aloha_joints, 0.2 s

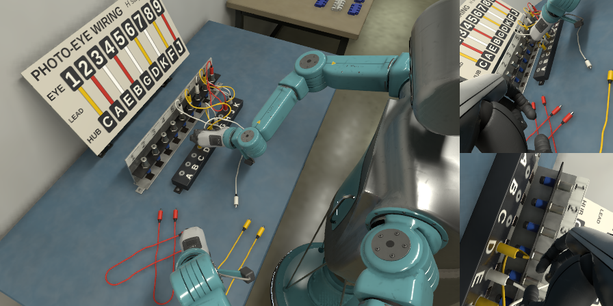R joints 76 13 -103 86 0 -81 36, 602 -85 94, 58 -66 -48, 76 65 4, 11, tips 18 29 106, 18 66 107, 6 44 74. L joints 60 90 -57 125 96 -51 -13, 388 319 193, 0 0 -100, -70 71 0, 14, tips 17 -27 106, 17 -67 107, 6 -43 74. Torso joints 350. Base. Camera 218 505 909, 27 -54 -80, -90 -44 0
[1.051, 1.575, -1.001, 2.190, 1.684, -0.895, -0.230, 0.14, 0.017, -0.027, 0.106, 0.017, -0.067, 0.107, 0.006, -0.043, 0.074, 1.319, 0.229, -1.796, 1.506, 0.003, -1.410, 0.621, 0.11, 0.018, 0.029, 0.106, 0.018, 0.066, 0.107, 0.006, 0.044, 0.074, 0.350, 0.000, 0.000, 0.000]

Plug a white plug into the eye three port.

[1.050, 1.575, -1.002, 2.190, 1.683, -0.894, -0.230, 0.14, 0.017, -0.027, 0.106, 0.017, -0.067, 0.107, 0.006, -0.044, 0.074, 1.339, 0.173, -1.786, 1.585, 0.046, -1.536, 0.615, 0.13, 0.017, 0.027, 0.106, 0.017, 0.066, 0.107, 0.006, 0.044, 0.074, 0.350, 0.000, 0.000, 0.000]
